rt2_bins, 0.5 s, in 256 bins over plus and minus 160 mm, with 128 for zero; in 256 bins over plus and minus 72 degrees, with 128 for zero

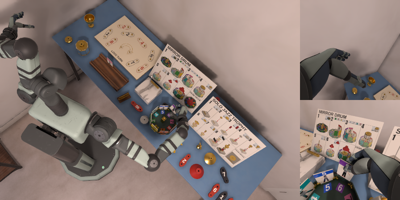R 439 -496 161, 22 59 -78, 94 -35 1, 0, tips 11 34 105, 19 45 105, 3 44 106, -8 36 47. L 387 428 489, 83 -31 -46, -38 -92 -8, 81, tips 13 10 103, 18 -89 104, 3 -89 105, -11 -90 102. Base. Camera -100 -440 1586, 34 7 -94, 44 -89 9

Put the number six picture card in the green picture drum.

0 120 126 125 133 119 132 255 128 128 128 128 128 128 128 128 128 128 128 128 128 128 128 128 128 128 0 128 128 128 128 128 128 128 128 128 128 128 128 128 128 128
